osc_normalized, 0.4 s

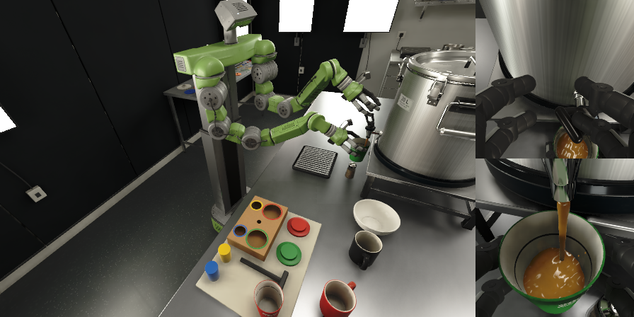R 663 149 137, 76 41 -50, 47 -88 0, 69, tips 18 -45 147, 18 40 147, -18 38 146, -18 -41 147. L 664 193 314, 80 15 -58, 19 -98 0, 33, tips 18 25 146, 18 -25 147, -18 -25 147, -18 25 147. Base. Camera 823 -826 751, -56 56 -60, 75 66 -8

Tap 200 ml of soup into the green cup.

[0.000, 0.000, 0.000, 0.000, 0.000, 0.000, 0.13, 0.000, 0.000, 0.000, 0.000, 0.000, 0.000, 0.000, 0.000, 0.000, 0.000, 0.000, 0.000, 0.000, 0.000, 0.000, 0.000, 0.000, 0.000, 0.46, 0.000, 0.000, 0.000, 0.000, 0.000, 0.000, 0.000, 0.000, 0.000, 0.000, 0.000, 0.000, 0.000, 0.000, 0.000]
